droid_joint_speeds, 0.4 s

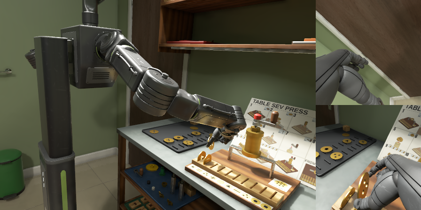R joints -34 68 18 90 120 -53 -35, 376 -437 968, -11 49 -86, 97 24 2, 33, tips 13 8 104, 13 69 105, 5 38 53, -8 36 47, -18 35 43. L joints 116 130 -86 117 76 -63 10, 293 608 1242, 31 14 -94, -85 -40 -34, 81, tips 13 10 103, 18 -89 104, 3 -90 105, -11 -90 102, -24 -88 86. Torso joints 850. Base. Camera -287 -917 1304, 60 76 -24, 79 -60 6

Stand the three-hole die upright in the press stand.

[0.50, -0.27, -0.32, -0.69, 0.19, -0.32, -0.16, 0.78, 0.003, 0.003, 0.000, -0.002, -0.002, 0.000, 0.000, 0.001, -0.003, 0.000, 0.000, 0.000, 0.000, 0.000, 0.000, 0.00, 0.00, 0.00, 0.00, 0.00, 0.00, 0.00, 0.00, 0.000, 0.000, 0.000, 0.000, 0.000, 0.000, 0.000, 0.000, 0.000, 0.000, 0.000, 0.000, 0.000, 0.000, 0.000, 0.000, 0.000, 0.000, 0.000]
